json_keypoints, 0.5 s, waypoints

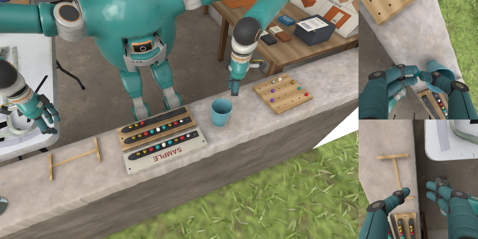R 381 -398 123, -1 1 -100, -100 0 1, 33, tips 0 -25 145, 12 24 146, -12 24 147. L 482 240 121, 0 1 -100, 87 -49 -1, 1, tips 0 10 130, 12 -8 131, -12 -9 131. Base. Camera 901 -101 679, -55 16 -82, 36 93 -5
{"right": {"points": [381.5, -399.1, 242.5, 407.0, -397.7, 122.4, 354.4, -397.6, 122.7], "thumb": [0.0, -25.4, 145.1], "index": [11.5, 24.2, 146.3], "middle": [-11.5, 24.4, 146.6]}, "left": {"points": [482.6, 238.3, 241.2, 491.6, 234.5, 121.1, 473.0, 245.0, 121.3], "thumb": [0.0, 10.0, 129.7], "index": [11.5, -8.4, 130.9], "middle": [-11.5, -8.6, 130.9]}, "base": [0.0, 0.0, 0.000]}

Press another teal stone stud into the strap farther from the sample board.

{"right": {"points": [381.5, -399.2, 242.4, 407.5, -397.7, 122.2, 353.9, -397.6, 122.6], "thumb": [0.0, -26.2, 145.1], "index": [11.5, 23.6, 146.4], "middle": [-11.5, 24.5, 146.5]}, "left": {"points": [450.8, 54.4, 227.2, 459.1, 51.1, 107.1, 441.2, 59.9, 107.3], "thumb": [0.0, 8.6, 128.4], "index": [11.5, -6.4, 130.0], "middle": [-11.5, -6.5, 130.0]}, "base": [0.1, 0.0, 0.000]}
